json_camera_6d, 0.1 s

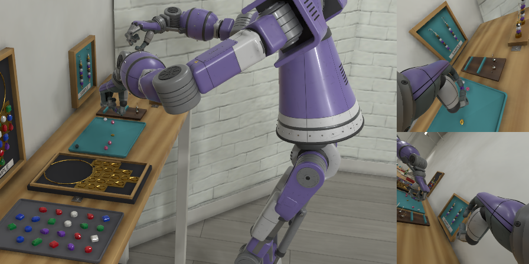R -236 -299 1900, -50 86 -11, -50 -39 -77, 8, tips 17 31 106, 18 64 108, 6 43 74, -10 40 66. L -255 -57 1648, -5 90 44, 68 35 -64, 1, tips 17 -34 106, 18 -58 107, 6 -44 68, -10 -42 61. Base. Camera 729, 4 -90 -44
{"right": {"position": [-0.236, -0.299, 1.900], "rotation": [0.706, 0.333, -0.625, -0.500, -0.392, -0.772], "gripper": 0.008, "thumb": [0.017, 0.031, 0.106], "index": [0.018, 0.064, 0.108], "middle": [0.006, 0.043, 0.074], "ring": [-0.010, 0.040, 0.066]}, "left": {"position": [-0.255, -0.057, 1.648], "rotation": [0.733, -0.271, 0.624, 0.678, 0.354, -0.644], "gripper": 0.001, "thumb": [0.017, -0.034, 0.106], "index": [0.018, -0.058, 0.107], "middle": [0.006, -0.044, 0.068], "ring": [-0.010, -0.042, 0.061]}, "base": [0.000, 0.000, 0.000]}

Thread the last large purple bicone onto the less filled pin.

{"right": {"position": [-0.236, -0.299, 1.900], "rotation": [0.706, 0.333, -0.625, -0.500, -0.392, -0.772], "gripper": 0.008, "thumb": [0.017, 0.030, 0.106], "index": [0.018, 0.064, 0.108], "middle": [0.006, 0.043, 0.075], "ring": [-0.010, 0.040, 0.067]}, "left": {"position": [-0.232, -0.093, 1.678], "rotation": [0.665, -0.303, 0.683, 0.746, 0.327, -0.581], "gripper": 0.000, "thumb": [0.017, -0.036, 0.105], "index": [0.018, -0.057, 0.107], "middle": [0.006, -0.044, 0.068], "ring": [-0.010, -0.042, 0.061]}, "base": [0.000, 0.000, 0.000]}
